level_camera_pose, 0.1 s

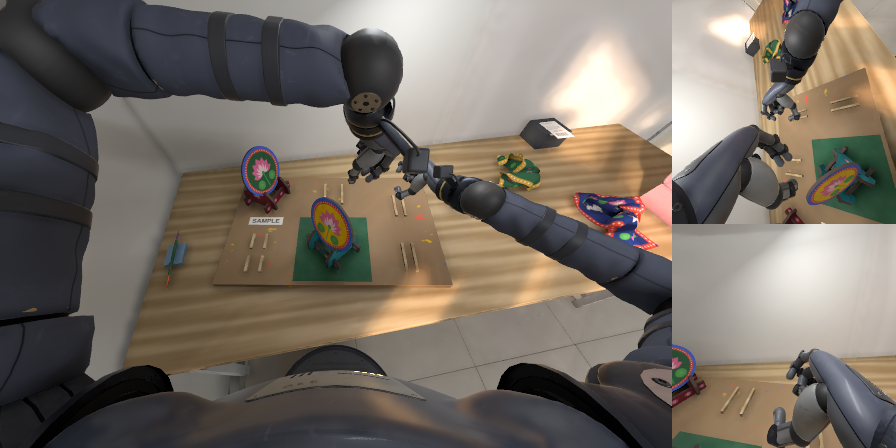R 157 424 440, -65 70 30, 16 -25 95, 27, tips 16 18 107, 17 76 108, 6 44 74, -10 40 66, -22 39 60. L 50 311 337, -37 92 12, -78 -24 -57, 25, tips 15 -27 124, 24 -67 126, 6 -66 125, -10 -41 66, -21 -39 59. Camera 616, 0 82 58, 100 0 0
R539606360435570530516475595027t500500500i500500500m500500500r500500500l500500500 L512578334463592512422476443025t500500500i500500500m500500500r500500500l500500500

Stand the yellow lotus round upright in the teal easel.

done
